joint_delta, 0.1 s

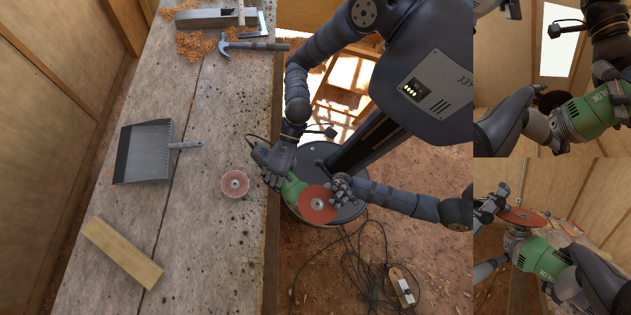R joints -1 29 -25 132 18 -59 32, 437 -82 121, 19 38 -91, 93 22 29, 27, tips 22 26 121, 18 74 124, 4 61 123, -12 64 120, -28 69 109. L joints 7 16 -67 88 50 86 -60, 415 24 170, 98 0 21, 21 -4 -98, 96, tips 17 8 123, 25 -131 110, 4 -96 124, -13 -97 121, -36 -120 89. Torso joints 721. Camera 659 -17 793, -23 -31 -92, -77 63 -1

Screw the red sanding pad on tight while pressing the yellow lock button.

R501504504508510499503485t500546476i502468490m501495497r500499500l501498500 L499500499499500501501496t495493501i500497498m501516499r501517500l500500500
